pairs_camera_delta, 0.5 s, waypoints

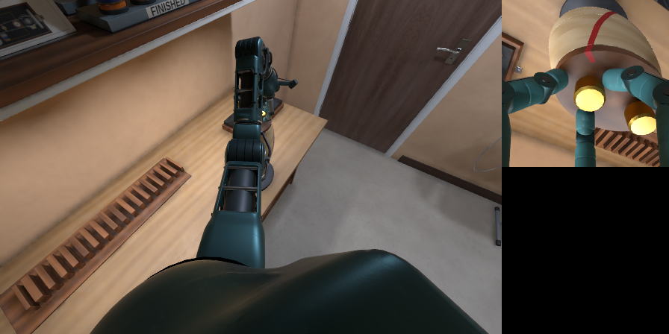R 40 -191 719, 0 59 81, -57 66 -48, 36, tips 0 -26 152, 23 13 152, -23 13 152. Base. Head -36 54. Camera 830, 0 -59 -81

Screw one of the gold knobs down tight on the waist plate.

position x=+0 y=+0 z=-4 rotation rx=-0.1 ry=-10.2 rz=-14.0 grip=-12 thumb thumb_x=+0 thumb_y=+7 thumb_z=+0 index index_x=-6 index_y=-3 index_z=+0 middle middle_x=+6 middle_y=-3 middle_z=+0 | base forward=+0 left=+0 turn_left=+0.0
